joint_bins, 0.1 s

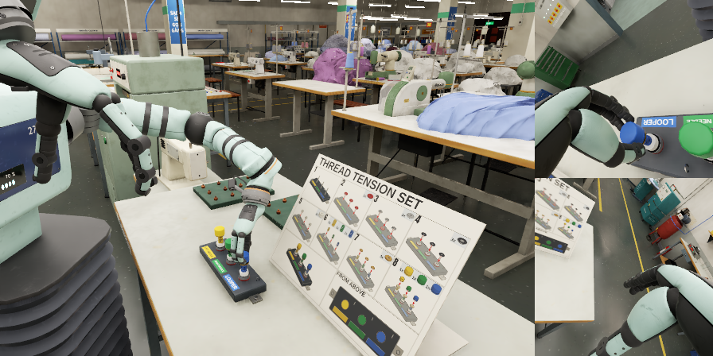R joints 105 95 -65 111 -117 98 -166, 467 -309 1225, 0 0 -100, 100 0 0, 81, tips 13 -10 103, 18 89 104, 3 90 105. L joints 69 46 -65 82 128 -73 -40, 504 89 884, 0 -1 -100, 16 99 -1, 26, tips 13 -20 104, 21 -59 106, 5 -59 105. Torso joints 253. Base. Camera 664 -575 1336, -14 92 -37, 99 15 -1

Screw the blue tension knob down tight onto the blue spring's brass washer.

127 128 128 128 128 127 129 255 128 128 128 128 128 128 128 128 128 132 138 114 147 89 160 179 85 128 128 128 128 128 128 128 128 128 129 128 128 128
